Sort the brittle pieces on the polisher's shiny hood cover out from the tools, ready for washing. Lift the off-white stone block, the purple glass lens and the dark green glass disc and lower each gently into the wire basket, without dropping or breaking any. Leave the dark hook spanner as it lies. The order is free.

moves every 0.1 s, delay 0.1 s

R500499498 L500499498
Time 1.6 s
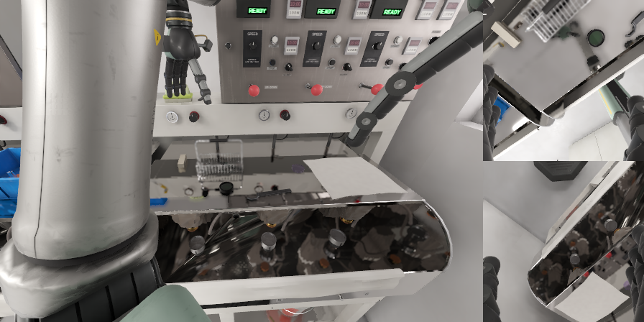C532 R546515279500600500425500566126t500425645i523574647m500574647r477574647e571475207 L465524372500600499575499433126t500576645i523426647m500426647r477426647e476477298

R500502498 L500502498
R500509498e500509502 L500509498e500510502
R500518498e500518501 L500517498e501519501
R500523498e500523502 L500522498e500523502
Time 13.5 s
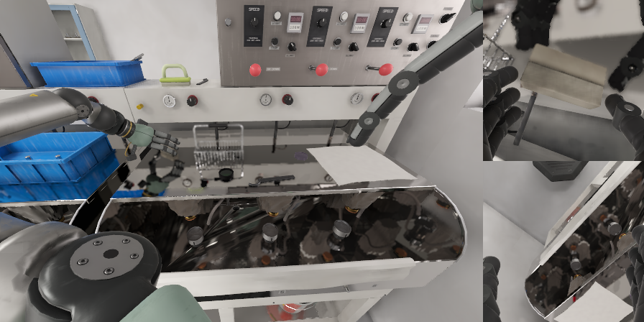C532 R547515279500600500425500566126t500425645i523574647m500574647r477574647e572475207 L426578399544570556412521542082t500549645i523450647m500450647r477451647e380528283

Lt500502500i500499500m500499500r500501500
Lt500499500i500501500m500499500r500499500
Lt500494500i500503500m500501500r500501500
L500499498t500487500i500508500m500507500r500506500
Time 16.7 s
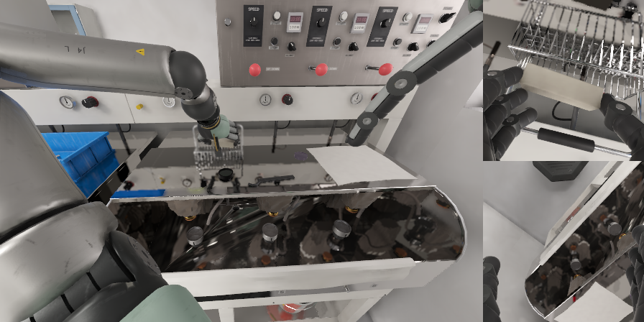C532 R547515279500600500425500566126t500425645i523574647m500574647r477574647e572475207 L484562383510570571402518497069t500543645i523454647m500456647r477466646e410497305

L498506512508502501500
L498508515509502502500
L498509515508501502500
L499510513505499500500
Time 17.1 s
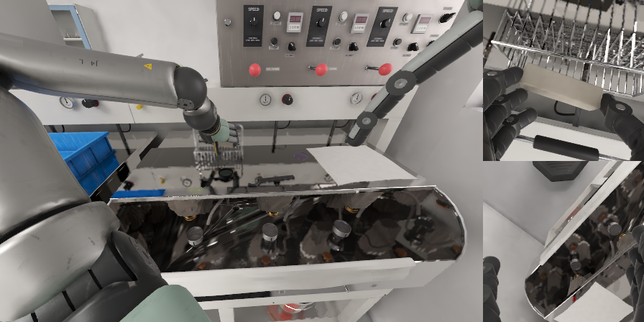C532 R547515279500600500425500566126t500425645i523574647m500574647r477574647e572475207 L483565389510562578401516501069t500543645i523454647m500456647r477466646e410500309

L500510509502498499500
L500509507500497498500
L499509507499495498500
L499508507498494498500
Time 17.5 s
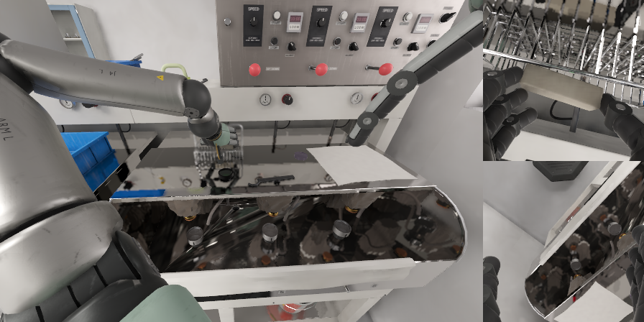C532 R547515279500600500425500566126t500425645i523574647m500574647r477574647e572475207 L483570395508560580402518496069t500543645i523454647m500456647r477466646e413501314

L500507506498494497500
L500507506498494497500
L499507506498495498500
L499506505498496498500
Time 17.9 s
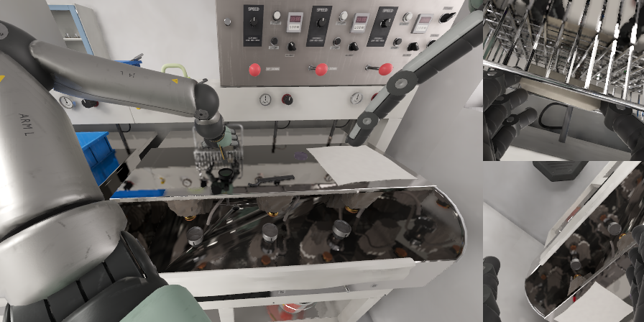C532 R547515279500600500425500566126t500425645i523574647m500574647r477574647e572475207 L483574398504563578403521488069t500543645i523454647m500456647r477466646e416501317

L500506504498496497500
L500504502499497498500
L500503500499498499500t500490499i500509499m500507499
L500501499t500497500i500503500m500502500
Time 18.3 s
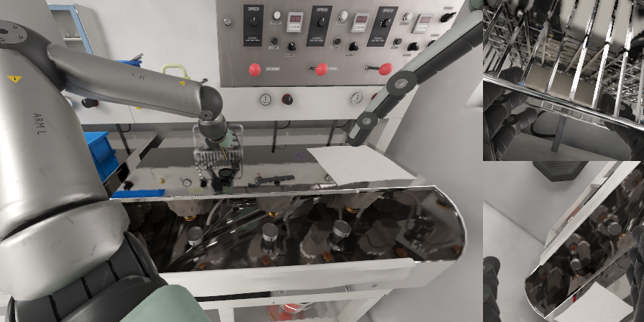C532 R547515279500600500425500566126t500425645i523574647m500574647r477574647e572475207 L483577400502565576404523482069t500543645i523454647m500456647r477466646e419502319

Lt500501500i500499500m500499500
L500500498r500499500
Lt500501500m500498500r500498500
Lt500501500i500499500
Lt500504500i500497500m500496500r500496500
Lt500508500i500493500m500493500r500491500
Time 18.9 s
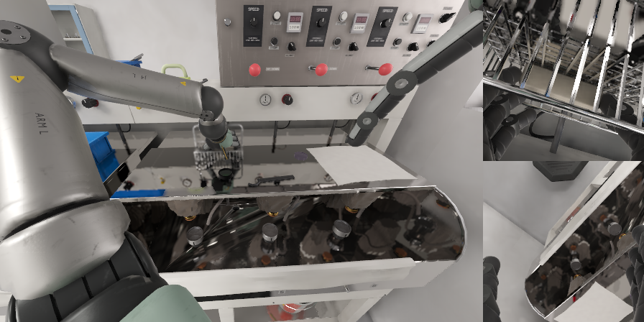C532 R547515279500600500425500566126t500425645i523574647m500574647r477574647e572475207 L483577400501565576405524482072t500545645i523451646m500455647r477465646e419502320

Lt500509500i500494500m500495500r500488501
Lt500509500i500498500m500498500r500489501
Lt500508500i500501500
L498498495500501500500t500507500i500503500m500501500r500497500
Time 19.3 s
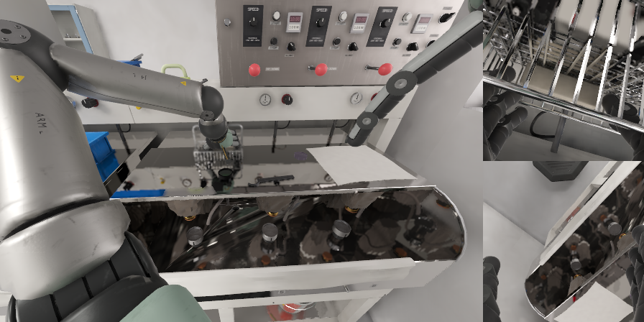C532 R547515279500600500425500566126t500425645i523574647m500574647r477574647e572475207 L483577401501565576405524482083t500550645i523446647m500450647r477452647e419501320

L498496492501503500500i500503500
L499491488501505499500i500503500
L500487484501507499500t500499500i500503500
L500486482502507500500t500497500i500502500
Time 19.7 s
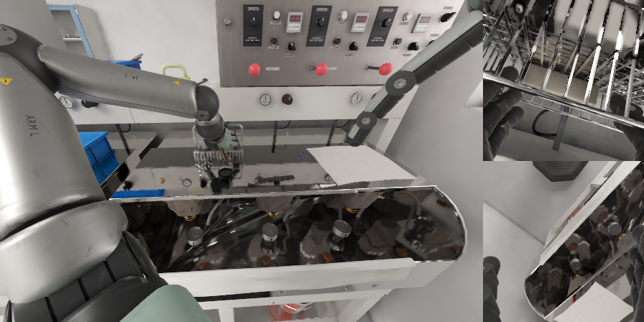C532 R546515279500600499425500566126t500425645i523574647m500574647r477574647e572475206 L482574397506564577404524487087t500555645i523449647m500450647r477451647e412503316

L501486481501506501500t500496500
L502484476498504502500
L503482471496503503500
L504481468495502503500
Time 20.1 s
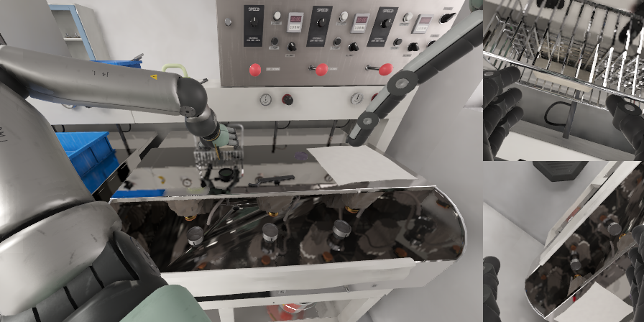C532 R547515279500600500425500566126t500425645i523574647m500574647r477574647e572475207 L483569389511564576403523495084t500552645i523450647m500450647r477451647e409503312

L504482466493502503500t500499500i500502500m500501500r500501500
L503488468493502502500t500495500i500505500m500505500r500505500
L502493471492503500500t500492500i500509500m500508500r500508500
L502498469490504499500t500489500i500511500m500510500r500511500
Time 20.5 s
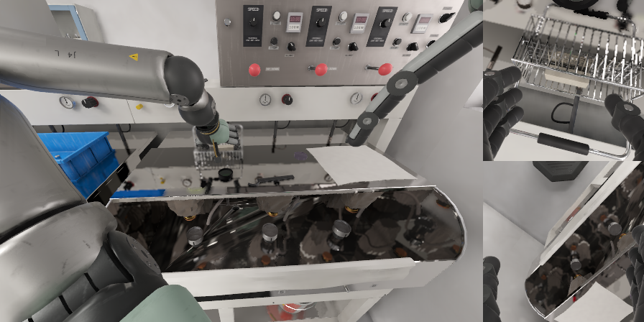C532 R547515279500600500425500566126t500425645i523574647m500574647r477574647e572475207 L484563375510572569402518497079t500550645i523453646m500453647r477453647e407498303

L503501465488505499500t500491500i500505500m500510500r500505500e490502489
L503502465488506499500t500493500i500505500m500505500r500505500
L503502468489505499500t500503500i500503500
L503502476492503500500t500499500i500506500m500504500r500506500
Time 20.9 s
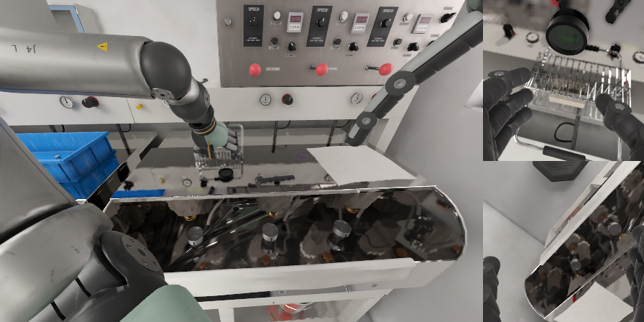C532 R547515279500600499425500566126t500425645i523574647m500574647r477574647e572475207 L484564362516581557402518501061t500541645i523460647m500462647r477460647e404499299

L502502485495502500500t500499500i500501500m500502500r500501500
L501501492i500501500r500501500
Lt500492499i500503499m500503499r500503499
Lt500497500i500501500m500500499r500501500
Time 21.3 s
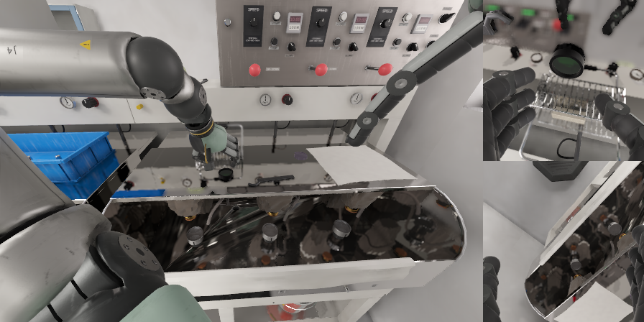C532 R547515279500600500425500566126t500425645i523574647m500574647r477574647e572475207 L485565355518585550402519502059t500541645i523464647m500464647r477464647e402500298

Lt500496500i500502500m500502500r500502500
Lt500501500i500498500m500498500r500499500
Lt500501500
L500501499t500501500
L501503501
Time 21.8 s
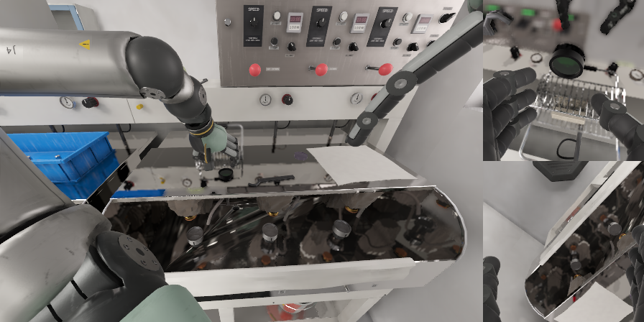C532 R547515279500600500425500566126t500425645i523574647m500574647r477574647e572475207 L485565355517585550402519502055t500537645i523464646m500464646r477465647e402500299

L501507505500501500500
L502511508
L503515510
L503518512
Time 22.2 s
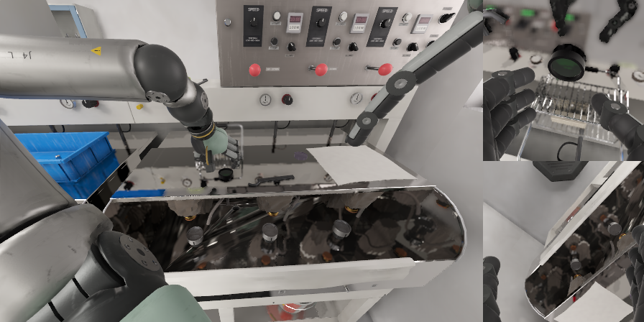C532 R547515279500600500425500566126t500425645i523574647m500574647r477574647e572475207 L486569358518585549402519503056t500537645i523464646m500464646r477464646e403501301

L502518510
L502515507
L502512504
L501508502
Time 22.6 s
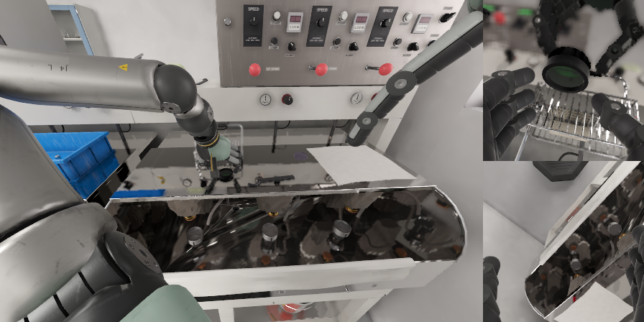C532 R547515279500600500425500566126t500425645i523574647m500574647r477574647e572475207 L487577363518585549402519503056t500537645i523464646m500464646r477464646e405504308

L500504499t500497500i500503500m500503500r500503500
L500502498t500493500i500507500m500507500r500507500
Lt500490500i500510500m500510500r500510500
Lt500499500i500500501m500500501r500501500
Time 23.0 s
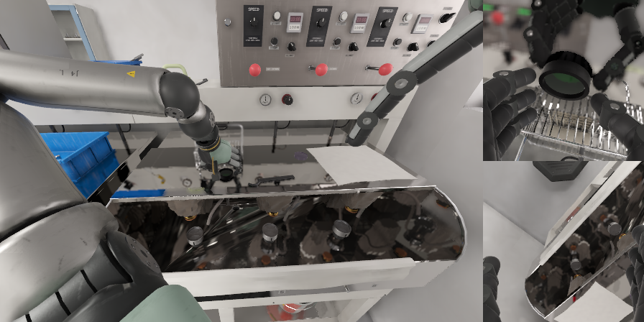C532 R547515279500600500425500566126t500425645i523574647m500574647r477574647e572475207 L487579364518585550402519503050t500535645i523468646m500468646r477468647e405504309

L501501499t500495499i500502500m500502500r500502500
Lt500491498i500504499m500504499r500504499
Lt500489498i500506499m500506499r500506499
hold
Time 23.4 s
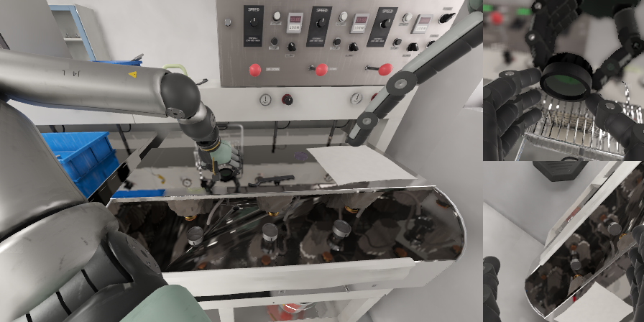C532 R547515279500600500425500566126t500425645i523574647m500574647r477574647e572475207 L487579364518585549402519503039t500529644i523470646m500472646r477473646e405504309

Lt500492499i500507499m500504500r500504500
L500498498i500509499
L500495498t500495499
L500490497t500496500
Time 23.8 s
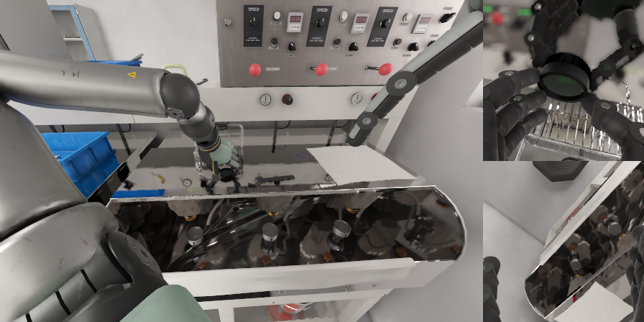C532 R547515279500600500425500566126t500425645i523574647m500574647r477574647e572475207 L487579364518585549402519503033t500526644i523469647m500475646r477477646e405504309

L499485496t500496499
L499479494r500499500
L498472492i500508499m500500499
L498473497501499501500
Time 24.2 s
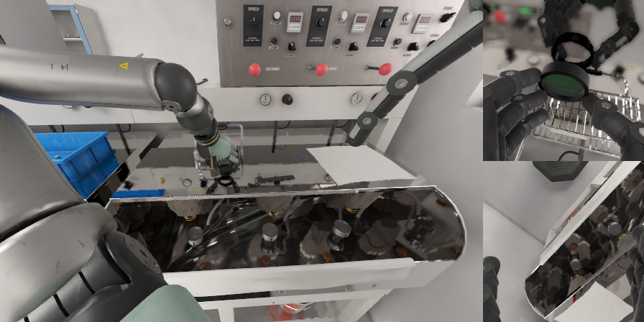C532 R547515279500600499425500566126t500425645i523574647m500574647r477574647e572475207 L487574363518585549402519503034t500528645i523470647m500476646r477478646e404503306

L499480507503498502500
L500487519504497503500
L501491528506496503500
L501494531507495504500
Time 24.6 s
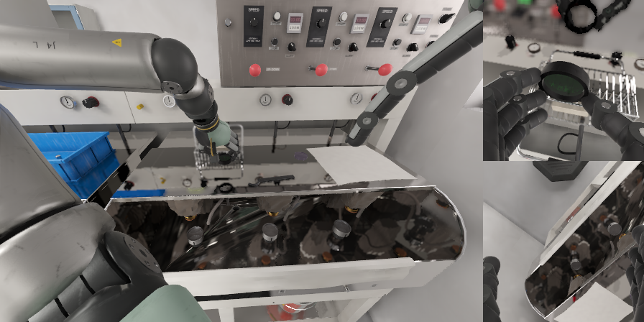C532 R547515279500600500425500566126t500425645i523574647m500574647r477574647e572475207 L486565367515584553401516501034t500527644i523470647m500475645r477477646e407498303

L500494528507496504500
L500495520505497503500t500493499i500509498m500502501r500501500
L500497512503498502500t500494499i500508498m500501501
L500498506502499501500t500495499e505501508
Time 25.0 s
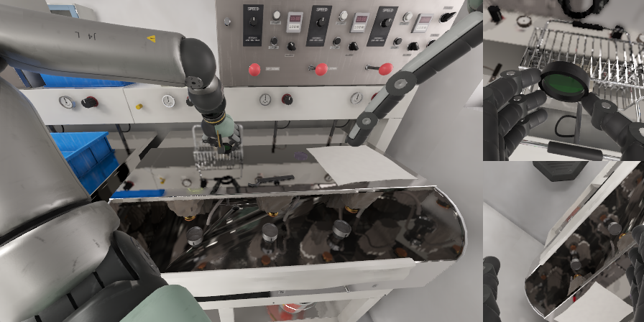C532 R547515279500600499425500566126t500425645i523574647m500574647r477574647e572475207 L486563379507580560401511496034t500527645i523470647m500475646r477477646e415493306

Lt500497499i500507498m500499500r500499500
Lt500498499i500506498r500498500
L500500498501500500500
Li500506499
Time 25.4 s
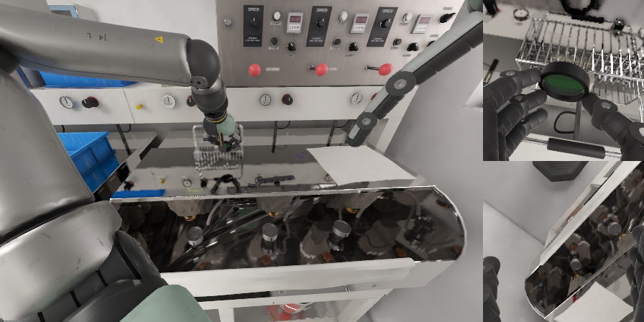C532 R547515279500600500425500566126t500425645i523574647m500574647r477574647e572475207 L486562381506579562401511496035t500528645i523470647m500475646r477476646e416494308

Li500505499
L500498499
L500499502501500501500
L500501507503501501500
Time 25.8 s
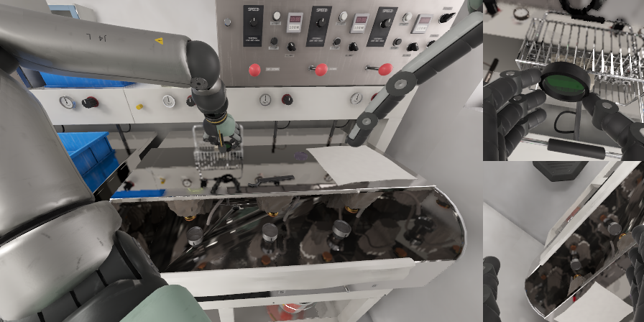C532 R547515279500600500425500566126t500425645i523574647m500574647r477574647e572475207 L486563381506578562401511496036t500528645i523470647m500475646r477476646e416494308

L500503513505502502500
L500504517506502503500
L500504519507502504500e506504512
L500506516e502511517
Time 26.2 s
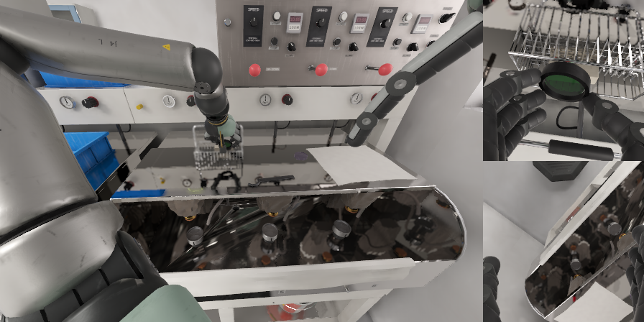C532 R547515279500600500425500566126t500425645i523574647m500574647r477574647e572475207 L487564388504574568400507499036t500528645i523470647m500475646r477476646e419495312

L500509511502499500500e501513517
L499511507499497498500
L498512503496496497500
L499511499493495496500
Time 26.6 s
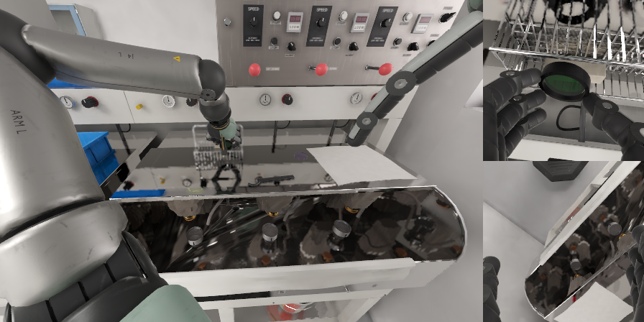C532 R547515279500600499425500566126t500425645i523574647m500574647r477574647e572475207 L486569394503573568400508497036t500528645i523470647m500475646r477476646e419499317

L500510498491495496500
L499510498491496495500
L499509498492496495500
L499508498494496495500
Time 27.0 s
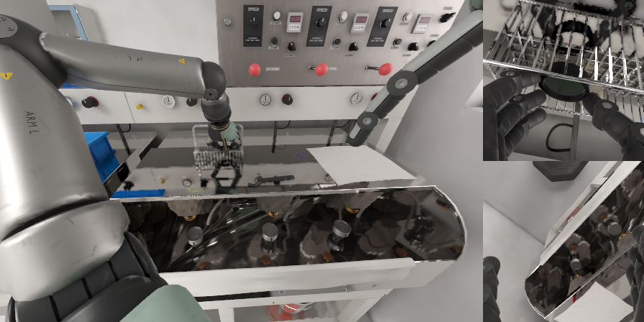C532 R547515279500600500425500566126t500425645i523574647m500574647r477574647e572475207 L486573394504580560401513490036t500528645i523470647m500475646r477476646e419501319

L500507498495497495500e499503503
L500505499496498496500e500501501
L500503499498499497500e500501501
L500503498t500498500i500503500
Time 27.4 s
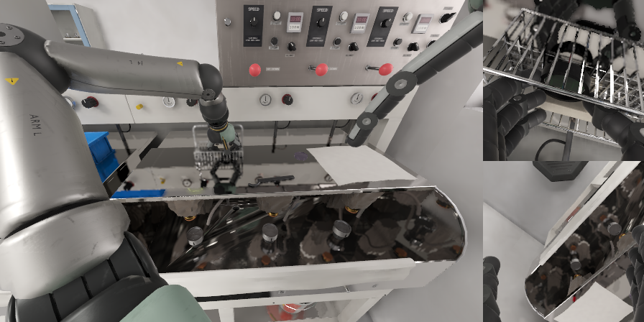C532 R547515278500600500425500566126t500425645i523574647m500574647r477574647e572475207 L486577394507585552403519483036t500528645i523470647m500475646r477476646e418503320

L500501498t500501500i500501500
L500500498500500500500i500499500m500499500r500499500
Lt500501500
L500500498500500499500t500502500i500499500m500498500r500498500
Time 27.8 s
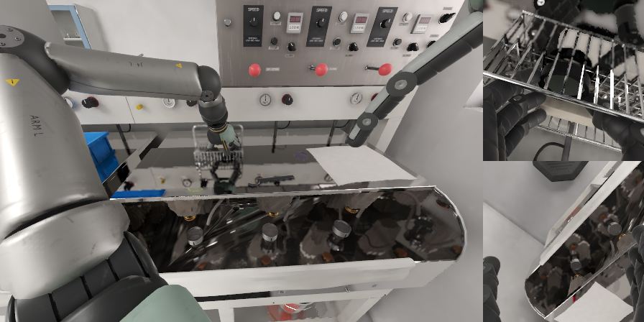C532 R547515279500600500425500566126t500425645i523574647m500574647r477574647e572475207 L486578394508585552403519483037t500529645i523469647m500475646r477476646e418503320

L499499498499502496500i500499500m500498500r500497500
L498498498499504493500t500506500i500496500m500495500r500495500
L498497498499506489500t500506500m500496500
L499496498499507487500t500498501i500505500m500504500r500503501
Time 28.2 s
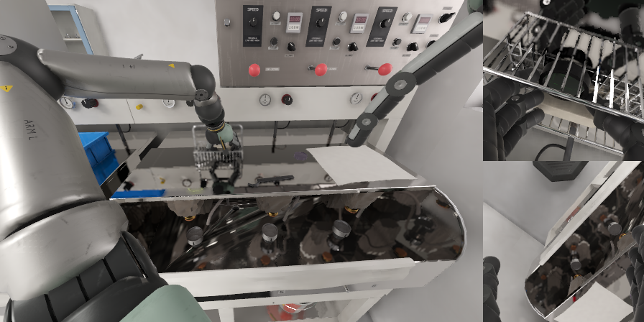C532 R547515279500600500425500566126t500425645i523574647m500574647r477574647e571475207 L486578394514585551404525486040t500530644i523468647m500472646r477473646e412507320

L501497499499506488500i500508500m500505500r500504501
L504499499499505490500i500511499
L506500498499503492500t500495500i500505500m500503500r500504500
L507501498499501494500t500499500i500501500m500501500r500502500
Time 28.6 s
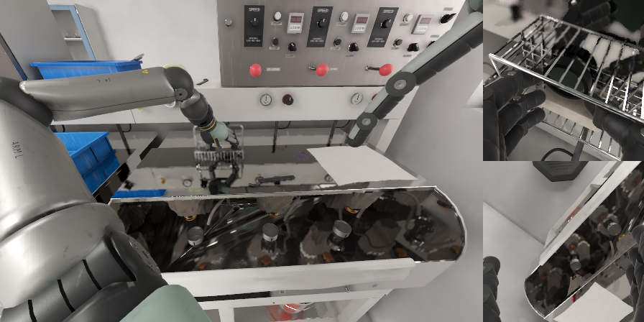C532 R547515279500600500425500566126t500425645i523574647m500574647r477574647e572475207 L487576394533581548409541494036t500529645i523473647m500475646r477475647e402520319

L506501498500501495500t500495499i500502500m500503500r500504499
L505501499500501494500t500492498i500504499m500505499r500505499
L504501499500501495500t500491498i500505499m500506499r500506499
L503500499500501497500t500502501i500501500m500499500r500499500
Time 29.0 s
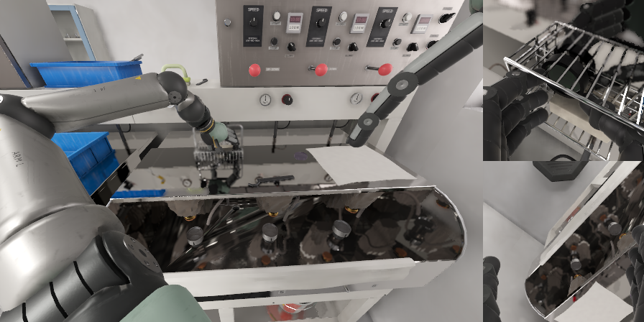C532 R547515279500600500425500566126t500425645i523574647m500574647r477574647e572475207 L489577394542578546413549496025t500522644i523477646m500479646r477479646e397528320

Lt500504502
Lm500497501
Lt500505501
Lt500505501
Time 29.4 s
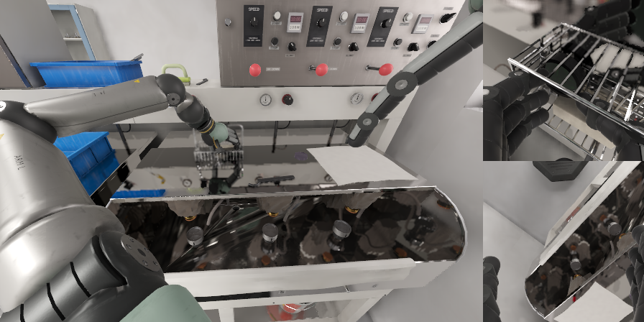C532 R547515278500600500425500566126t500425645i523574647m500574647r477574647e572475207 L490577394544577546414551496026t500521644i523478646m500478646r477478646e398528320

L499498498501499501500t500505501
L498496498504498503500
L498493497508497506500t500505501
L498490497511497509500t500501500
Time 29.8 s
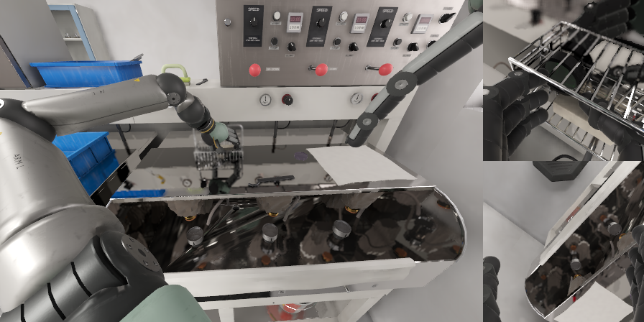C532 R547515279500600500425500566126t500425645i523574647m500574647r477574647e572475207 L490576393541577549413549496030t500525645i523478646m500477647r477478646e398527319

L499486493511497510500t500499500
L500483486509498510500
L501480478505498509500
L502478471499498508500t500499500
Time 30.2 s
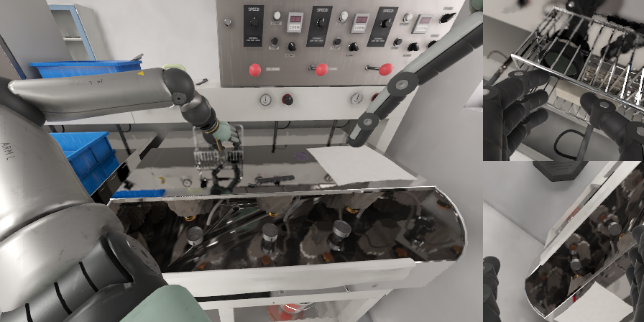C532 R547515278500600499425500566126t500425645i523574647m500574647r477574647e572475207 L489570390527573562406535499031t500526645i523478646m500477647r477478646e403512315

L509478471496500507500t500503500i500496500m500496500r500496500
L520480478496502505500t500507500i500492500m500493500r500492500
L528486487497504503500t500510500i500489500m500490500r500489500
L529492497497505502500t500510500i500490500m500490500r500490500
